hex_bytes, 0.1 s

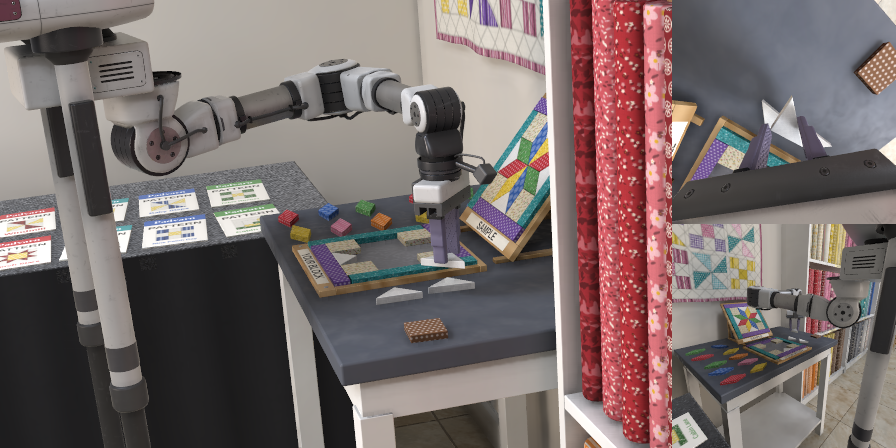R 124 547 1664, 1 100 0, -49 0 -87, 37. Base. Camera 619, -3 28 96, 100 9 0

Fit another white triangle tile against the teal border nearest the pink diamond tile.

7397927FC7FF8009D9B25800800800
